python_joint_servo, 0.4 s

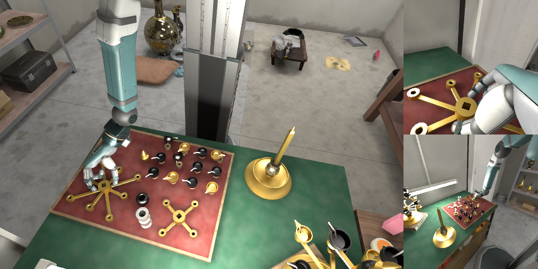R joints 17 111 59 -37 47, 618 -132 31, 43 33 -84, 61 -80 0, 31, tips 15 15 124, 16 78 126, 7 44 75. Torso joints 970. Base. Camera 844 251 700, -61 -19 -77, -33 94 3
arm.servo_j([0.293, 1.930, 1.026, -0.652, 0.826])
arm.gripper.move(0.031)
arm.move_thumb(0.015, 0.015, 0.124)
arm.move_index(0.016, 0.078, 0.126)
arm.move_middle(0.007, 0.044, 0.075)
torso.move(0.970)
base.move(0.000, 0.000, 0.000)

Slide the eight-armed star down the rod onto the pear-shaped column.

arm.servo_j([0.293, 1.929, 1.027, -0.653, 0.826])
arm.gripper.move(0.021)
arm.move_thumb(0.015, 0.023, 0.125)
arm.move_index(0.016, 0.071, 0.126)
